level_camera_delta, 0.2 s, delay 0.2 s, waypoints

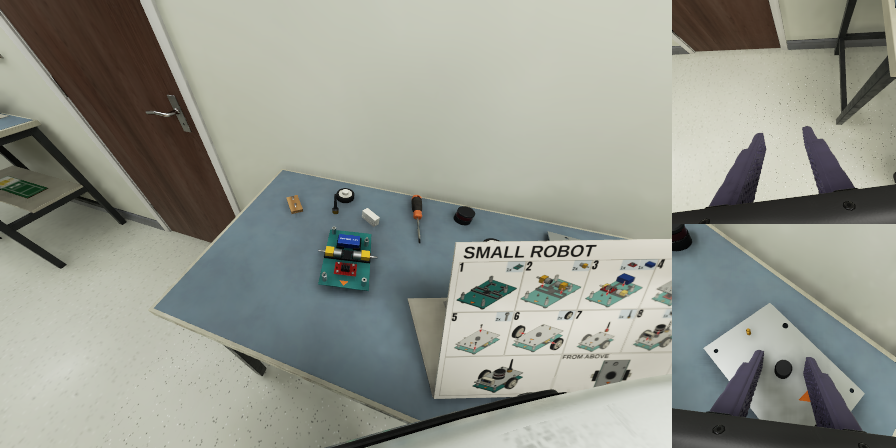R 697 481 366, -17 79 59, 96 0 27, 52. L -682 398 141, 0 88 47, 99 8 -15, 48. Base. Camera 1366, 0 72 70, 100 0 0

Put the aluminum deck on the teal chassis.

R500499499500500500460 L500499500499500499500 B500500500
